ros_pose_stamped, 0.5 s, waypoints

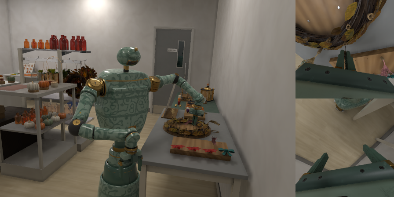R 434 -194 29, 0 0 -100, 0 100 0, 110. L 239 543 116, 4 -26 -97, 99 16 0, 6. Base. Camera 1323 -789 683, -77 60 -22, 61 79 4
right_pose: {position: {x: 0.4335, y: -0.1938, z: 0.0287}, orientation: {x: 0.000, y: 1.000, z: -0.001, w: 0.001}}
right_gripper: {position: 0.1100}
left_pose: {position: {x: 0.2386, y: 0.5435, z: 0.1163}, orientation: {x: 0.641, y: 0.757, z: -0.085, w: 0.099}}
left_gripper: {position: 0.0059}
base: {forward: 0.0000, left: 0.0000, turn_left: 0.000}

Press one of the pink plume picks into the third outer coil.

right_pose: {position: {x: 0.4338, y: -0.1941, z: 0.0296}, orientation: {x: -0.001, y: 1.000, z: 0.000, w: 0.001}}
left_pose: {position: {x: 0.2362, y: 0.5403, z: 0.1043}, orientation: {x: 0.640, y: 0.757, z: -0.083, w: 0.099}}
left_gripper: {position: 0.0045}
base: {forward: 0.0001, left: -0.0001, turn_left: -0.001}
